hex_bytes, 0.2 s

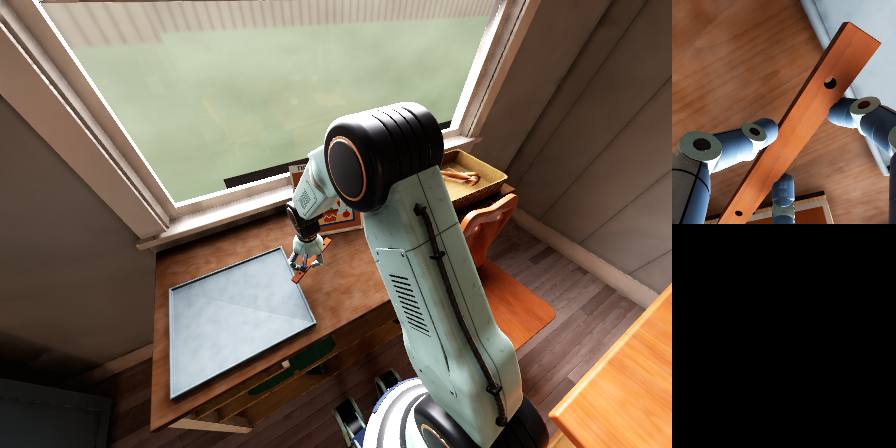R -88 640 438, -3 100 6, -84 -6 54, 50, tips 0 -14 148, 38 20 147, -37 21 147. Base. Camera 717, 0 72 69, 100 0 0

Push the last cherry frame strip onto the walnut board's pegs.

63B6B57F37F7810D0CC09800800800800800800800800800800800800
